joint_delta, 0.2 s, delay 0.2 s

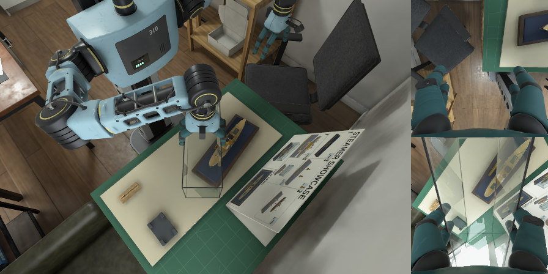R joints 111 25 -88 82 108 -103 13, 491 -88 1111, -1 -1 -100, 69 72 -1, 99, tips 18 -57 132, 19 58 132, -19 58 132, -19 -58 132. L joints 149 81 -126 115 107 -106 124, 378 366 1083, 0 0 -100, 0 -100 0, 112, tips 19 66 131, 19 -66 131, -19 -66 131, -19 66 131. Torso joints 677. Base. Camera 702 -278 1687, -32 30 -90, 69 72 0

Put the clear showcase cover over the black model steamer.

R512345474370518529754485t500526502i500457501m500457500r500543501 L500501500501500500500500 B500500500
